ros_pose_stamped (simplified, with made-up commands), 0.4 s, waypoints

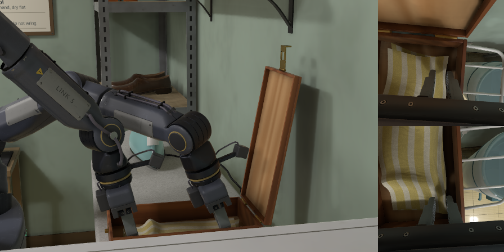R 416 -202 913, 24 0 -97, 0 -100 0, 20. L 605 -204 913, 34 0 -94, 0 -100 0, 20. Base. Camera 333 -1200 1371, 19 96 -23, 98 -19 -1
right_pose: {position: {x: 0.4155, y: -0.2020, z: 0.9134}, orientation: {x: -0.993, y: -0.001, z: -0.121, w: 0.002}}
right_gripper: {position: 0.0202}
left_pose: {position: {x: 0.6054, y: -0.2036, z: 0.9127}, orientation: {x: -0.985, y: 0.001, z: -0.174, w: 0.000}}
left_gripper: {position: 0.0199}
base: {forward: 0.0000, left: 0.0000, turn_left: 0.000}

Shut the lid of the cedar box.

right_pose: {position: {x: 0.4228, y: -0.1620, z: 1.0033}, orientation: {x: -0.991, y: -0.001, z: -0.134, w: 0.002}}
left_pose: {position: {x: 0.6017, y: -0.1527, z: 0.9972}, orientation: {x: -0.985, y: 0.001, z: -0.172, w: 0.001}}
base: {forward: -0.0002, left: -0.0001, turn_left: 0.000}
